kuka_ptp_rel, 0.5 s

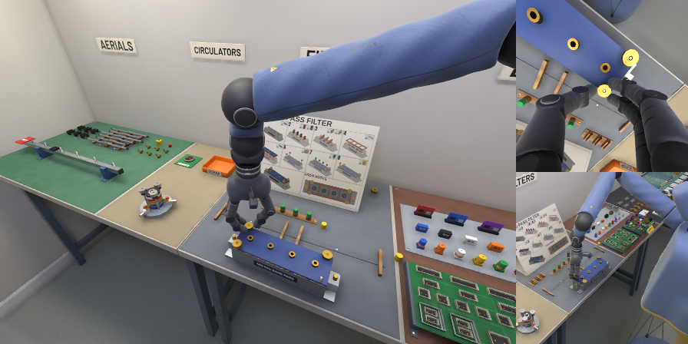R joints 115 2 -104 112 -69 18 85, 561 195 87, 1 0 -100, -43 90 0, 17, tips 0 -20 177, 15 19 178, -15 20 178. Torso joints 595. Camera 140 27 576, 78 27 -57, 32 -95 0

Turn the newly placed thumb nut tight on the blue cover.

PTP_REL {A1 2.34, A2 -0.56, A3 -1.69, A4 0.18, A5 2.35, A6 1.38, A7 -19.80}
GRIP(19.8)
SET_thumb({thumb_x 0.0, thumb_y -1.7, thumb_z 0.2})
SET_index({index_x 0.0, index_y 0.9, index_z 0.1})
